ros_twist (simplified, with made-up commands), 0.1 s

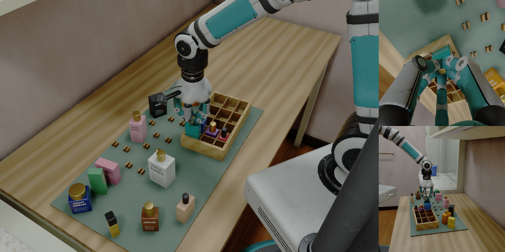R 442 215 888, 1 -2 -100, 73 -68 2, 7, tips 0 -11 145, 11 -3 146, 7 10 145, -7 9 145, -10 -3 146. Base. Camera -215 538 1545, 66 -31 -69, -42 -91 1

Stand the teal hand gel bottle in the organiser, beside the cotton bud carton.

twist: {linear: {x: 0.002, y: -0.005, z: -0.040}, angular: {x: 0.05, y: 0.04, z: 0.00}}
gripper: {position: 0.018}
thumb: {thumb_x: 0.000, thumb_y: -0.030, thumb_z: 0.025}
index: {index_x: 0.030, index_y: -0.010, index_z: 0.044}
middle: {middle_x: 0.020, middle_y: 0.029, middle_z: 0.045}
ring: {ring_x: -0.021, ring_y: 0.027, ring_z: 0.049}
little: {little_x: -0.028, little_y: -0.010, little_z: 0.038}
cmd_vel: {linear: {x: 0.000, y: 0.000}, angular: {z: 0.00}}
